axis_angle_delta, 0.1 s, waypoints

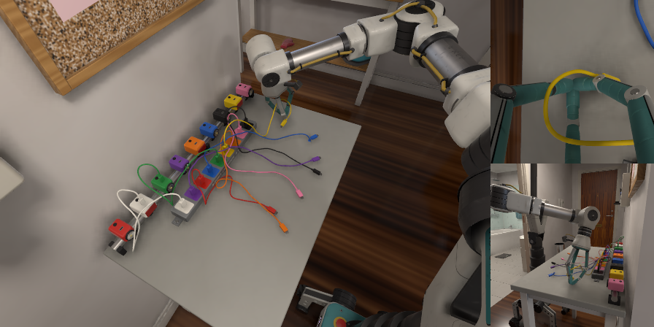R 527 -511 22, -16 -33 -93, 42 83 -37, 0, tips 0 -4 200, 5 3 201, -4 3 202. Base. Camera 277 201 681, 32 -53 -79, -88 -47 -4

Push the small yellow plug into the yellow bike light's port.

position: 0.1 0.3 0.8; thumb: 0.0 -0.2 -0.2; index: 0.0 -0.1 -0.3; middle: 0.0 -0.1 -0.3
base: 0.0 0.0 0.0
